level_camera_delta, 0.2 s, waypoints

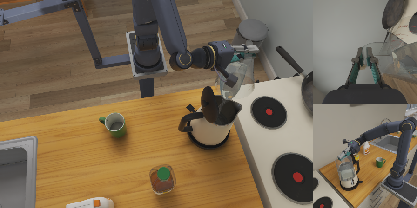R 282 533 419, 94 19 27, -13 97 -21, 8. Camera 921, 0 91 42, 100 0 0

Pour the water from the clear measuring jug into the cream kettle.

R498494493506500498492
